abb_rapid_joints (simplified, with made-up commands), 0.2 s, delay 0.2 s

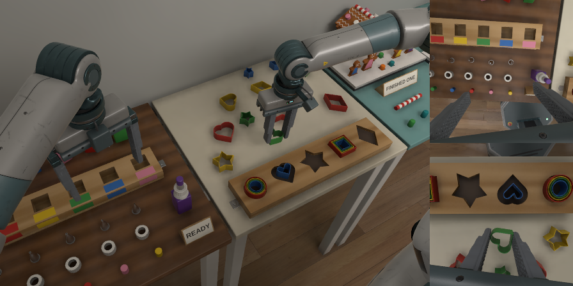R joints 114 49 -113 117 -78 79 84, 536 -259 80, 1 0 -100, 35 94 0, 43. L joints 115 36 -92 95 111 -101 61, 594 195 253, 0 0 -100, 0 -100 0, 128. Torso joints 571. Base. Camera 147 314 865, 47 -42 -78, -65 -76 2
T_ROB_R: MoveAbsJ [114.2,48.8,-113.3,116.7,-78.3,78.7,83.8], v10, fine, tool0;
T_ROB_R: g_MoveTo 42.7;
T_ROB_L: MoveAbsJ [115.0,36.2,-92.0,95.1,111.4,-100.8,60.5], v10, fine, tool0;
T_ROB_L: g_MoveTo 128.0;
Set_torso [570.6];
Set_base [0.0,0.0,0.0];

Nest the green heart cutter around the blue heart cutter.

T_ROB_R: MoveAbsJ [114.5,49.1,-111.6,124.4,-78.7,79.0,57.5], v200, fine, tool0;
T_ROB_R: g_MoveTo 39.9;
T_ROB_L: MoveAbsJ [115.1,36.2,-92.0,95.0,111.5,-100.9,60.5], v10, fine, tool0;
Set_torso [569.4];
